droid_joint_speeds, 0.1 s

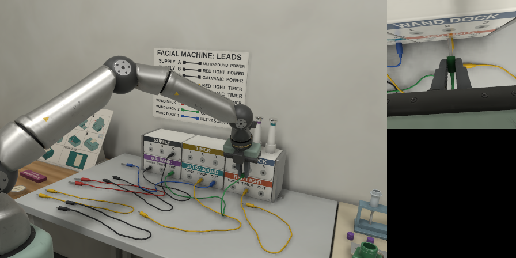R joints 11 53 -37 70 55 55 -66, 677 -323 110, 38 4 -92, 10 -100 0, 12. Torso joints 526. Base. Camera -272 -705 509, 82 51 -25, 53 -84 4

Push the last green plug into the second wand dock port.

[0.03, 0.11, 0.01, -0.22, -0.03, 0.07, 0.13, 1.00, 0.000, 0.000, 0.000, 0.00]
